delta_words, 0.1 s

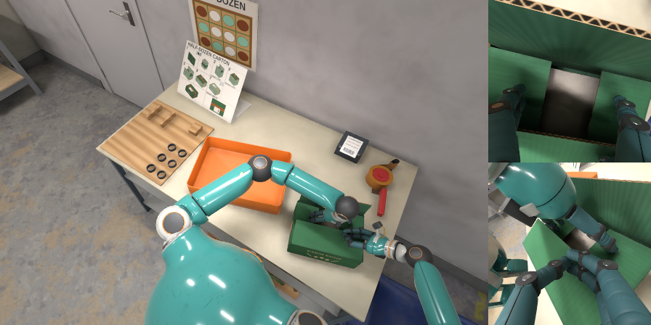R 367 968 343, -61 61 51, 76 29 58, 0, tips 0 -6 144, 12 3 146, -12 1 145. L 326 1003 415, 6 97 23, 99 -3 -10, 126, tips 0 76 145, 12 -74 147, -12 -75 146. Base. Camera 1117, 0 83 56, 100 1 0

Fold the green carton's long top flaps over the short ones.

R left 1 down 18 away 3 tipaway 1 cw 8 tipright 4t500501500i500500500m500503501 L left 19 up 35 away 5 tipaway 6 cw 5 tipright 6 close 9t500490501i500506501m500508501 B500500500
